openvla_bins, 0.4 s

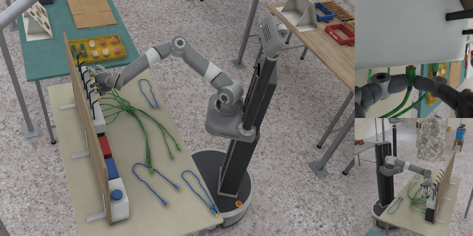R -482 -213 2110, -59 -6 80, -17 -96 -20, 5, tips 0 -20 159, 30 94 177, 0 8 162, -30 94 177. Base. Camera 2454, 9 -68 -73

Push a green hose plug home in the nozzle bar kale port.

128 129 124 128 128 128 0 128 128 128 128 128 128 128 128 127 128 128 128 128 128 128
